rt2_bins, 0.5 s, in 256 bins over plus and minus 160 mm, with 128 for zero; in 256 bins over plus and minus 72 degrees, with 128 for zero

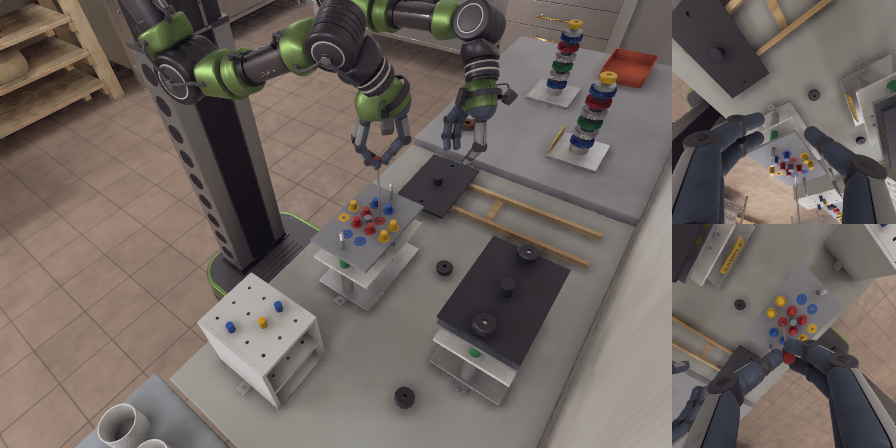R 596 -90 322, -3 -3 -100, -69 -72 4, 2, tips 0 -9 145, 12 9 146, -12 12 146. L 667 85 254, -9 -20 -98, 81 -58 4, 43, tips 0 31 145, 12 -29 147, -12 -29 146. Base. Camera 952 -577 800, -49 48 -73, 77 64 -9

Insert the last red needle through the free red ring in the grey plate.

0 128 128 120 128 128 128 254 128 128 128 128 128 128 128 128 128 128 128 128 128 128 128 167 128 128 128 128 128 128 128 128 128 128 128 128
